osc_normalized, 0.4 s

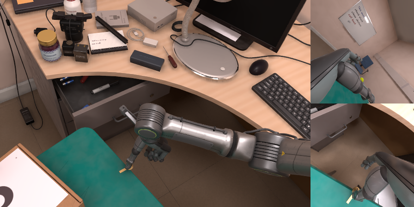R 562 -462 706, 28 41 -87, -49 -72 -50, 88, tips 18 4 148, 28 110 149, 8 110 149, -12 48 79, -26 46 71. L 629 331 992, 84 -55 5, -54 -84 -6, 114, tips 18 13 147, 25 -124 148, 5 -124 149, -15 -125 145, -33 -123 122. Camera 490 -29 1622, 6 -59 -80, -97 -21 8

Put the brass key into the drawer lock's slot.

[0.003, -0.001, 0.068, 0.000, 0.000, 0.000, -0.57, 0.001, -0.028, 0.000, 0.000, 0.000, 0.000, 0.000, 0.000, 0.000, 0.000, 0.000, 0.000, 0.000, 0.000, 0.000, 0.000, 0.000, 0.000, 0.000, 0.000, 0.000, -1.00, 0.000, 0.000, 0.000, 0.000, 0.000, 0.000, 0.000, 0.000, 0.000, 0.000, 0.000, 0.000, 0.000, 0.000, 0.000]
